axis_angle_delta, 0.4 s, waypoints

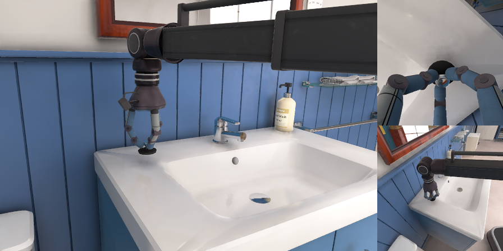R 304 885 975, 0 0 -100, 42 91 0, 15, tips 0 -12 145, 15 9 146, -15 8 145. Camera -244 432 1203, 83 50 -25, 52 -85 2

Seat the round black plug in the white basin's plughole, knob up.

position: 6.5 -8.8 0.0; rotation: -0.11 -0.05 -0.99 0.9; gripper: 0.0; thumb: 0.0 0.8 -0.4; index: -1.5 -0.7 -0.8; middle: 1.2 -0.7 -0.7
